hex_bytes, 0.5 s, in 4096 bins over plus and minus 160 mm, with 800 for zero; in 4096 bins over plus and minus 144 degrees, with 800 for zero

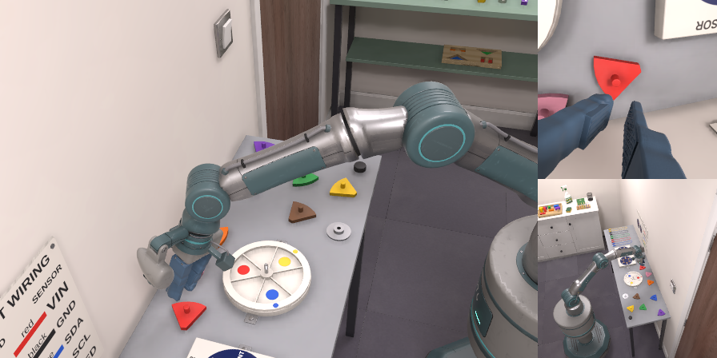R -215 834 648, -35 93 -8, -59 -29 -75, 17. Camera 910, -3 65 76, 100 4 0

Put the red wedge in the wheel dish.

81B7EB84D80080080FCEC
